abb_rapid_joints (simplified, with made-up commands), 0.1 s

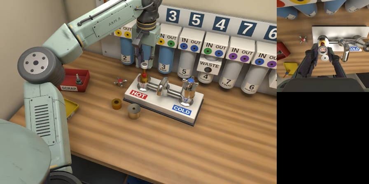R joints -42 117 82 74 -114 -105 -31, 780 0 169, 0 0 -100, -11 -99 0, 29. Torso joints 584. Camera 154 -194 689, 65 23 -72, 34 -94 1
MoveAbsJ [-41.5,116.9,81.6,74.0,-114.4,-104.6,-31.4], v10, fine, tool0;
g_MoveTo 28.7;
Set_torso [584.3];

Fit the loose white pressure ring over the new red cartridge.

MoveAbsJ [-41.6,116.8,81.6,74.1,-114.3,-104.6,-31.4], v10, fine, tool0;
g_MoveTo 0.0;
